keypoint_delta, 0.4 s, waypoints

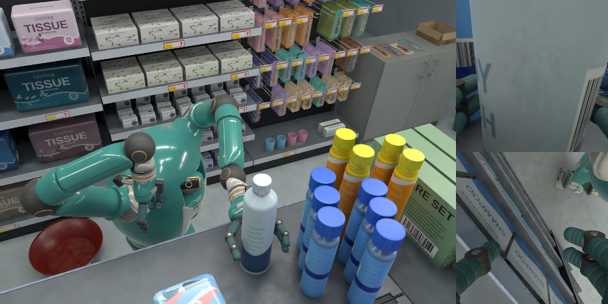R -204 780 673, -2 100 -2, 13 2 99, 64, tips 0 -41 145, 12 40 146, -12 40 146. L 81 715 522, 26 2 -96, -96 -2 -26, 100, tips 0 59 145, 12 -58 146, -12 -58 147. Camera 2078, 0 64 77, 100 -1 0

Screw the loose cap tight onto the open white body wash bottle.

R500500500499499496500499505t500500500i500500500m500500500 L483494560495500499504500501t500501500i500500499m500499500
